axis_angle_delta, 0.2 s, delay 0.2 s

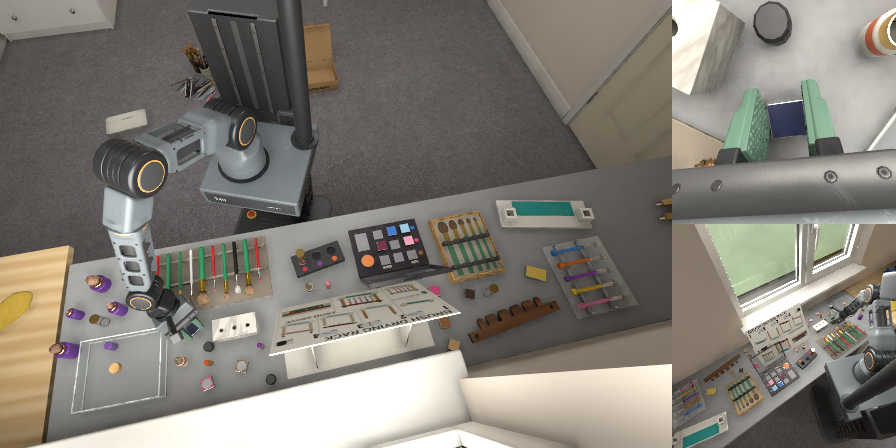R 556 -30 806, 28 42 -86, 84 -55 0, 29. Base. Camera 633 385 1804, -43 -7 -90, -17 98 1

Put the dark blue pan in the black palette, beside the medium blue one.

position: -0.7 1.1 5.9; rotation: -0.08 -0.93 -0.35 3.1; gripper: 2.7
base: 0.0 0.0 0.0
